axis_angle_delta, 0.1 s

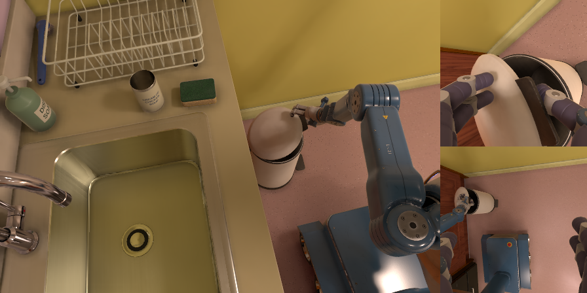R 517 -398 1106, 26 25 -93, -2 -96 -27, 126, tips 0 -75 146, 12 74 147, -12 74 147. L 669 167 466, 54 29 -79, -49 -65 -58, 46, tips 0 32 146, 12 -30 146, -12 -30 146. Camera 15 573 1641, 46 -4 -89, -22 -97 -7

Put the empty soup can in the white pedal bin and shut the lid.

right position: 0.0 0.0 0.0; rotation: 0.23 -0.62 -0.75 0.1
left position: 0.1 2.1 3.5; rotation: -0.64 0.16 0.76 9.3; gripper: 4.5; thumb: 0.0 -0.1 0.0; index: 0.0 0.0 0.0; middle: 0.0 0.0 0.0
